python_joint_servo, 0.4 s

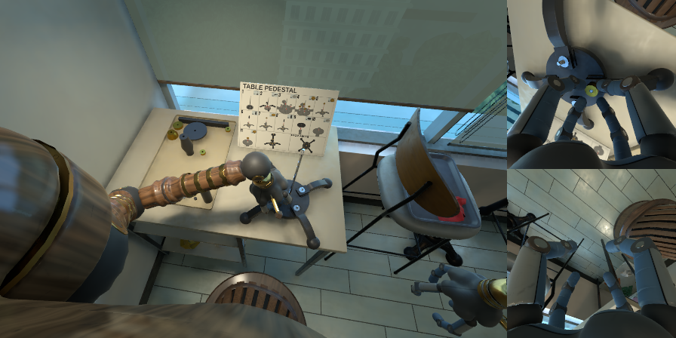R joints 107 89 -128 134 60 -65 -55, 303 -500 933, 0 0 -100, 0 100 0, 80, tips 0 -50 179, 50 0 179, 0 50 179, -50 0 179. L joints 65 40 -110 132 34 -94 56, 473 53 940, 20 -22 -95, -96 15 -24, 35, tips 0 27 179, 27 1 179, 0 -27 179, -28 0 179. Torso joints 470. Base. Camera 100 20 1701, 52 17 -84, 31 -95 0
right.servo_j([1.866, 1.547, -2.237, 2.347, 1.051, -1.132, -0.963])
right.gripper.move(0.080)
right.move_thumb(0.000, -0.050, 0.179)
right.move_index(0.050, 0.000, 0.179)
right.move_middle(0.000, 0.050, 0.179)
right.move_ring(-0.050, 0.000, 0.179)
left.servo_j([1.127, 0.695, -1.915, 2.302, 0.601, -1.640, 0.973])
left.gripper.move(0.035)
left.move_thumb(0.000, 0.027, 0.179)
left.move_index(0.027, 0.001, 0.179)
left.move_middle(0.000, -0.027, 0.179)
left.move_ring(-0.028, 0.000, 0.179)
torso.move(0.470)
base.move(0.000, 0.000, 0.000)

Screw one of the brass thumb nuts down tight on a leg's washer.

right.servo_j([1.865, 1.546, -2.237, 2.347, 1.050, -1.133, -0.962])
right.gripper.move(0.079)
left.servo_j([1.306, 0.429, -1.928, 2.290, 0.440, -1.779, 1.523])
left.move_index(0.028, 0.001, 0.179)
left.move_middle(0.000, -0.028, 0.179)
left.move_ring(-0.028, -0.001, 0.180)
